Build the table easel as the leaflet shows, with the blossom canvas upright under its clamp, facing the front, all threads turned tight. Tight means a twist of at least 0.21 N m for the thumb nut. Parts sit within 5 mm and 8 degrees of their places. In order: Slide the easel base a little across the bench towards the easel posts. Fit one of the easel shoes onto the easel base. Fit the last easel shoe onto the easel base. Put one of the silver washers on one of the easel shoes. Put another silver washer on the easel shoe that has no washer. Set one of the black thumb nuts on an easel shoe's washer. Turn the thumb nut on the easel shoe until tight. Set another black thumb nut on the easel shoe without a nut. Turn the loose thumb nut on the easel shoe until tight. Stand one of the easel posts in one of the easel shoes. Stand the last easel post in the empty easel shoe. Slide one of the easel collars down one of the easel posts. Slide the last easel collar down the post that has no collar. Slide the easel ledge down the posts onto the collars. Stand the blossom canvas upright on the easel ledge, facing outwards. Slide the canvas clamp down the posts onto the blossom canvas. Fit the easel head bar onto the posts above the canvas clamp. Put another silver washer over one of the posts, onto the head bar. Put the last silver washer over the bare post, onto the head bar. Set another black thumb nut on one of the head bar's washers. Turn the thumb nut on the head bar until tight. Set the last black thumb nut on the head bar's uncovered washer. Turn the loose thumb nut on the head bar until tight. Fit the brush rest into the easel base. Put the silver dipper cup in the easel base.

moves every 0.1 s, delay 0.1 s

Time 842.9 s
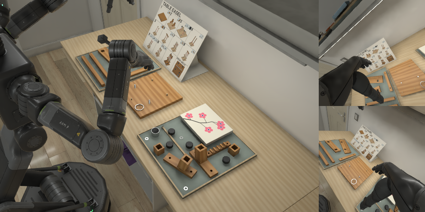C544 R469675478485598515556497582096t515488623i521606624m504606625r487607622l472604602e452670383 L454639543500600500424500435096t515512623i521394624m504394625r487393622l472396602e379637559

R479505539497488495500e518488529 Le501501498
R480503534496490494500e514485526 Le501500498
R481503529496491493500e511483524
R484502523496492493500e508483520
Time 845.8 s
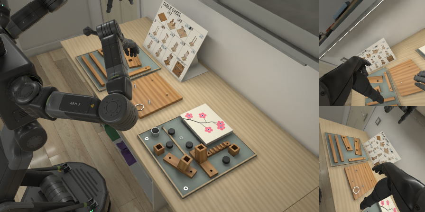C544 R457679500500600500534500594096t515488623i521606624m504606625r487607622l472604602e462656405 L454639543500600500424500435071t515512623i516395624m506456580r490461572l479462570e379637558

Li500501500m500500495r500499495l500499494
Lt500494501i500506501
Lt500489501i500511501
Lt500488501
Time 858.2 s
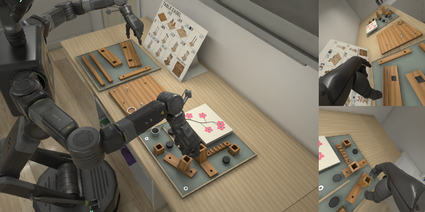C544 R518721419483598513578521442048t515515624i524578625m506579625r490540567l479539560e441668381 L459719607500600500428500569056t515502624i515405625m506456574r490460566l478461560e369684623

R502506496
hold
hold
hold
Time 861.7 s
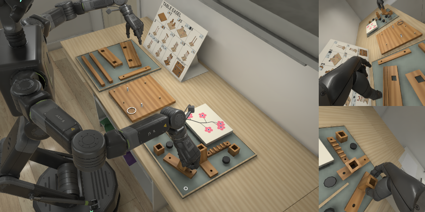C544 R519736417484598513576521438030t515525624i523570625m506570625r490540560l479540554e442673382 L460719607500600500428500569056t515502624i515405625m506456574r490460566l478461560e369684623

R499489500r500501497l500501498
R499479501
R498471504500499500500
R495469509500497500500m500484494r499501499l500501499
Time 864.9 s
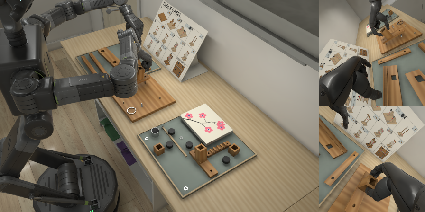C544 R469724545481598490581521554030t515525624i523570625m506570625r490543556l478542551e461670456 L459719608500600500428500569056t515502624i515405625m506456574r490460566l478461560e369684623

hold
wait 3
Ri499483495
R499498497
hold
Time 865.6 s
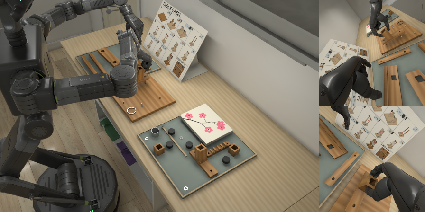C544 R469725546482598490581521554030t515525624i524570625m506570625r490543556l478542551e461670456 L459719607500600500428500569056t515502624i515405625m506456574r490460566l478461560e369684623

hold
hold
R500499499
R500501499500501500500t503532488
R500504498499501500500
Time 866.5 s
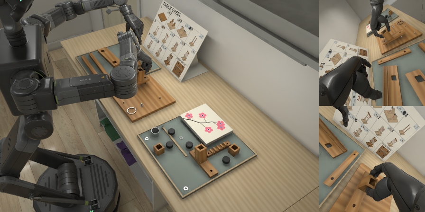C544 R470727545481598490583521552030t515525624i525570625m507570625r490543556l478542551e461671457 L459719607500600500428500569056t515502624i515405625m506456574r490460566l478461560e369684623

R500505498
R500505499
R499505499
R499504499e500499502
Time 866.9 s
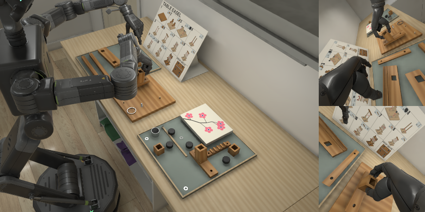C544 R470730545481598490583521552030t515525624i525570625m507570625r490543556l478542551e461673456 L459719607500600500428500569056t515502624i515405625m506456574r490460566l478461560e369684623

R499505499
R499504499
R499504499
R500505498
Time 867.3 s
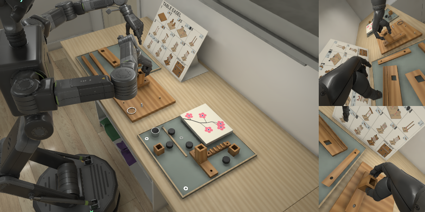C544 R470732545481598490582521552030t515525624i525570625m507570625r490543556l478542551e461673457 L459719607500600500428500569056t515502624i515405625m506456574r490460566l478461560e369684623

R500505498
hold
R499500499
hold
hold
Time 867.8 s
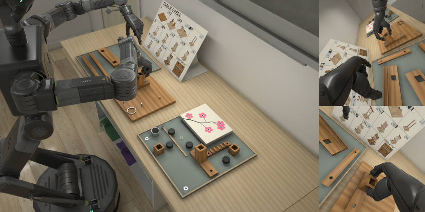C544 R470733545481598490583521552030t515525624i525570625m507570625r490543556l478542551e461674457 L459719607500600500428500569056t515502624i515405625m506456574r490460566l478461560e369684623

Rt504530490i498485496m499486496
Rt501514497i499493499m499494499
Rt500499500i500501500m501500500
Rm500501500
Rt500499500i500502500m500502500
Rt500499500i500502500m500502500
Rt500497500i500504500m500504500
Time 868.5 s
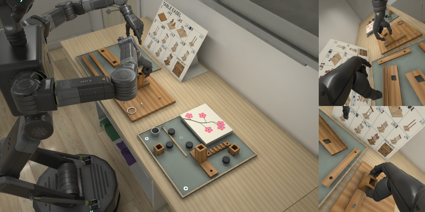C544 R470734545481598490583521552035t515522624i525571625m507572625r490543556l478542551e461674457 L459719607500600500428500569056t515502624i515405625m506456574r490460566l478461560e369684623

Rt500491500i500507500m500507500r500498504l501498502
Rt500493500i499505500m500505500r500499504l501497503
Rt500496500r500498507l500499504
Rr500500504l500499503
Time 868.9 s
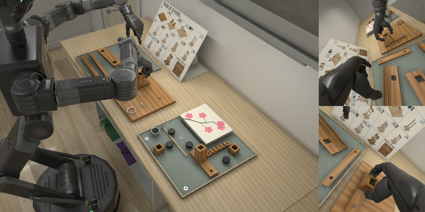C544 R470734545481598490583521552048t515515624i524578625m507578625r490542559l479540553e461674457 L459719607500600500428500569056t515502624i515405625m506456574r490460566l478461560e369684623

Rr500500503
Rr500500502l500500502
Rr500500502
Rr500500502l501500502
Rl501500502
R500496499r500499501
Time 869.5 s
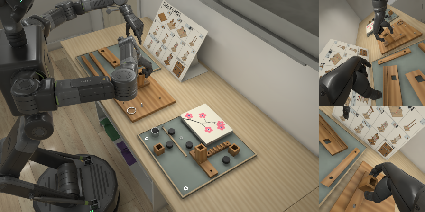C544 R470734545481598490583521552049t515515624i524578625m507579625r490541565l479539558e461674457 L459719607500600500428500569056t515502624i515405625m506456574r490460566l478461560e369684623

R503488499r500499501l500500501
R507478500l500500501
R510470500
R511469498
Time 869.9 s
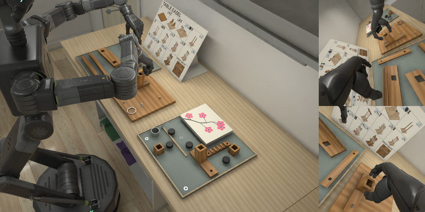C544 R471729545481598490583521552049t515515624i524578625m507579625r490540566l479539559e461672457 L459719607500600500428500569056t515502624i515405625m506456574r490460566l478461560e369684623

R512476493
R512483486
R515490477501501500500e504494479
R518492468e505496470
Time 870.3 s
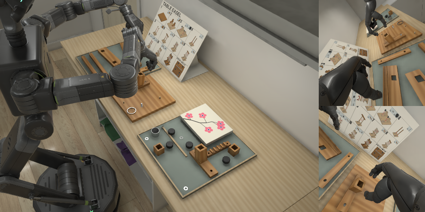C544 R476721542481598490583521552049t515515624i524578625m507579625r490540566l479539559e462668455 L459719608500600500428500569056t515502624i515405625m506456574r490460566l478461560e369684623

R524493456502500499500e505496456
R528494447503500499500
R530494442504500499500
R530497442504501500500
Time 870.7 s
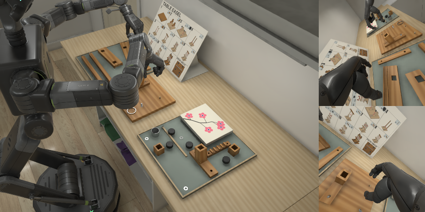C544 R486718526482598493583519552049t515515624i524578625m507579625r490540566l479539559e463667439 L459719607500600500428500569056t515502624i515405625m506456574r490460566l478461560e369684623

R530497442504501499500
R530499442504501499500e490504446
R529498441505501499500e487503448
R529499441505501499500e485505452
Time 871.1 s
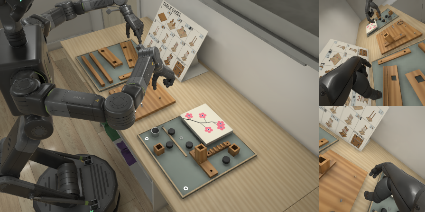C544 R497718504483599499584515552049t515515624i524578625m507579625r490540566l479539559e461669418 L459719607500600500428500569056t515502624i515405625m506456574r490460566l478461560e369684623

R529499441506501499500e483507455
R529501441506501499500e482507459
R529501440506501499500e480506461
R529501440506501498500
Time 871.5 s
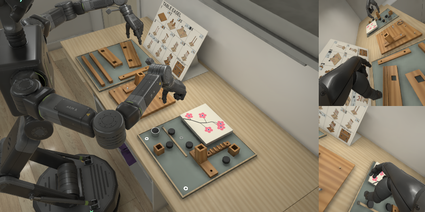C544 R508718483485599506585510552049t515515624i524578625m507579625r490540566l479539559e455671401 L459719607500600500428500569056t515502624i515405625m506456574r490460566l478461560e369684623

R529501441505501498500
R529502441505501499500
R529503442504500499500
R529504442504500499500
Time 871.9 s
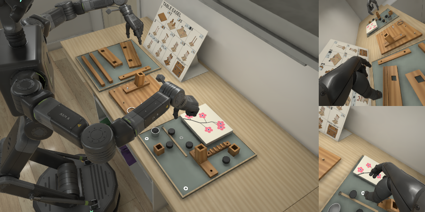C544 R519719460486598513585505552049t515515624i524578625m507579625r490540566l479539559e448674389 L459719607500600500428500569056t515502624i515405625m506456574r490460566l478461560e369684623

R528505442503501499500
R527505445503501499500e496503496
R524506451e500503501
R519507460502500499500e504503504
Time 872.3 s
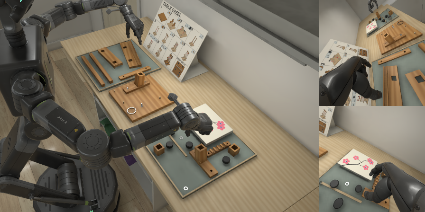C544 R530721439488598518586501552049t515515624i524578625m507579625r490540566l479539559e445676386 L459719607500600500428500569056t515502624i515405625m506456574r490460566l478461560e369684623

R513508473
R508508483
R503504493
hold
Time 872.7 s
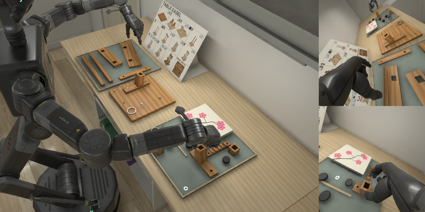C544 R535724429488597519586500552049t515515624i524578625m507579625r490540566l479539559e446678387 L460719607500600500428500569056t515502624i515405625m506456574r490460566l478461560e369684623

hold
hold
hold
R499499500
R499499501
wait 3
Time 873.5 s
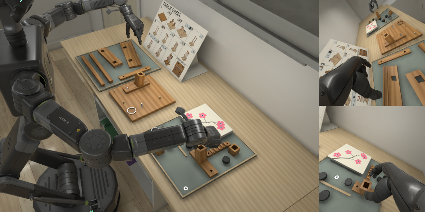C544 R535725429488597519586500552049t515515624i524578625m507579625r490540566l479539559e446678387 L459719607500600500428500569056t515502624i515405625m506456574r490460566l478461560e369684623

R498506500
R498514500501500499500
R498520500
R498521500
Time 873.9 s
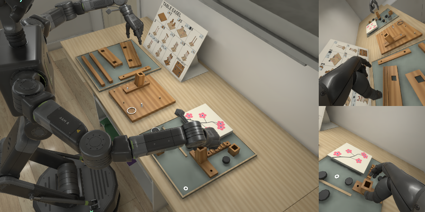C544 R535728429489597520586500552049t515515624i524578625m507579625r490540566l479539559e446679387 L459719607500600500428500569056t515502624i515405625m506456574r490460566l478461560e369684623

R499519500
R499515500
R499509500
hold
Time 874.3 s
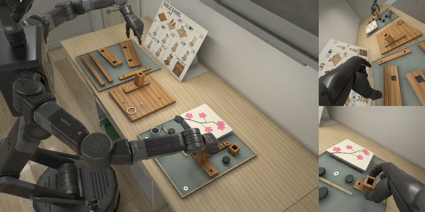C544 R535735429489597520586499552049t515515624i524578625m507579625r490540566l479539559e445682388 L460719607500600500428500569056t515502624i515405625m506456574r490460566l478461560e369684623

hold
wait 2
Rt500506500i500495500m500494500
Rt500511500i500489500m500489500
Rt500512500i500488500m500488500
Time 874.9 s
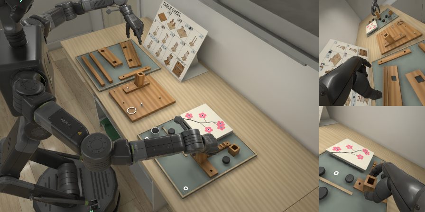C544 R535736429489597520586499552047t515516624i524577625m507577625r490540566l479539559e445683388 L459719607500600500428500569056t515502624i515405625m506456574r490460566l478461560e369684623

Rt500504499i500499499m499498499
Rt501514496i499496498m499496497r500500498l500500498
Rt503528491i498489497m499489495r500500497
Rt504534487i498483495m499484493r500500497l501500497
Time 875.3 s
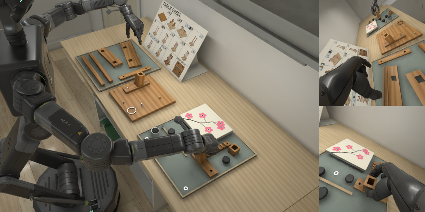C544 R535736429489597520586499552033t515523624i524571625m506571625r490540566l479539559e445683388 L459719607500600500428500569056t515502624i515405625m506456574r490460566l478461560e369684623

Rt504532488r500500497
Rt504534487i498480494m500481493r500500497l501501498
Rr500500497l501501498
Rr500500497l500500498
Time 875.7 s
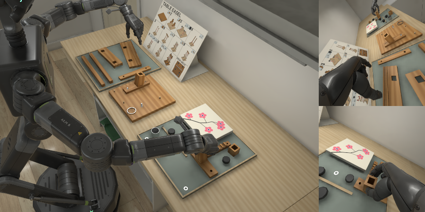C544 R535736429489597520586499552030t515525624i523570625m506570624r490540562l479539556e445683388 L460719607500600500428500569056t515502624i515405625m506456574r490460566l478461560e369684623

Ri498482495r500500497l500500498
hold
R499497500r500501498l500501498
R499489500
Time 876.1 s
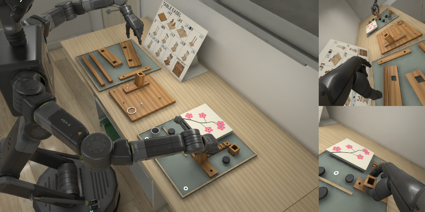C544 R535736429489597520586499552030t515525624i524570625m507570625r490540559l479540553e445683388 L459719607500600500428500569056t515502624i515405625m506456574r490460566l478461560e369684623

R499480501
R497477504500502500500r499501499l500501499
R493480510500504500500
R488485518500506500500
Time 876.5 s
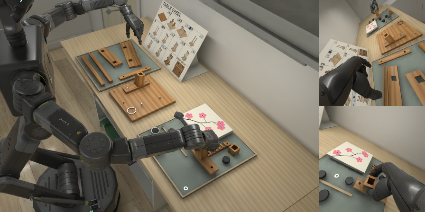C544 R534730430489597520586499550030t515525624i524570625m507570625r490541557l478541552e445681387 L460719607500600500428500569056t515502624i515405625m506456574r490460566l478461560e369684623

R484486527500509500500r500502499e494488490
R478487538500513500500
R473488547500518501500
R470490551500522501500
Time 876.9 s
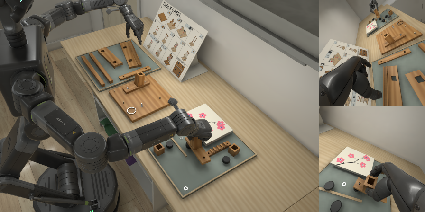C544 R528725441492597521592499538030t515525624i524569625m507570625r490543556l478542551e442677383 L459719607500600500428500569056t515502624i515405625m506456574r490460566l478461560e369684623

R470492550500525501500
R472494547500527501500
R475494544500528501500
R476495541500528501500
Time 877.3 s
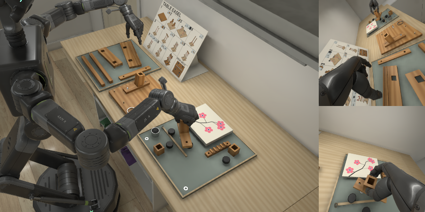C544 R518723460498597522600501507030t515525624i524569625m507570625r490543556l478542551e444675384 L459719607500600500428500569056t515502624i515405625m506456574r490460566l478461560e369684623

R477495539500528500500e523499534
R477496538500528500500e524499539
R477496538500528500500e525498546
R476497540500528501500t503534487m498483494e525499553
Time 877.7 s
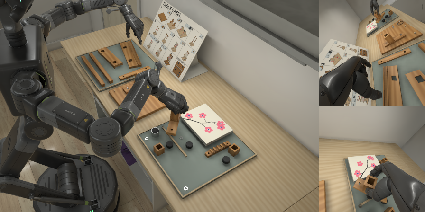C544 R510722475506597522596501471030t515525624i524569625m507570625r490543556l478542551e452675396 L460719607500600500428500569056t515502624i515405625m506456574r490460566l478461560e369684623

R476497542500528501500
R474499546500528501500
R472499549500527501500e515500570
R469501551500524501500e510487573
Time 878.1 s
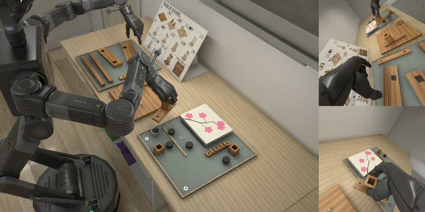C544 R501721492513597519579502439030t514525624i524570625m506570625r490543556l478542551e461675417 L459719607500600500428500569056t515502624i515405625m506456574r490460566l478461560e369684623

R470501551500521501500e504477572
R474503544500517501500e499475563
R479504536500513501500e496480552
R486506523500509500500e495489536
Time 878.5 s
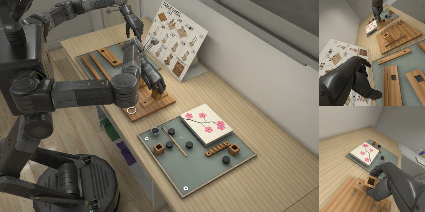C544 R491722510516598515560502420030t514525624i524570625m506570625r490543556l478542551e463669443 L459719608500600500428500569056t515502624i515405625m506456574r490460566l478461560e368684623

R490507513500505500500e497500522
R495503505 Le500498500
hold
hold
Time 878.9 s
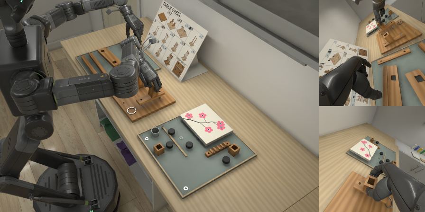C544 R488725516517598513555502417030t514525624i524570625m506570625r490543556l478542551e462667453 L459719607500600500428500569056t515502624i515405625m506456574r490460566l478461560e369685623

R499500499
hold
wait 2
R500499497
R500499497500501500500
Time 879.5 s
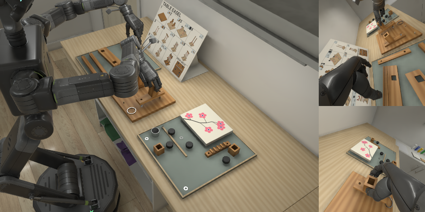C544 R488725516517598514555502417030t514525624i524570625m506570625r490543556l478542551e462667453 L459719607500600500428500569056t515502624i515405625m506456574r490460566l478461560e369684623

hold
hold
hold
R499500499
R499502499
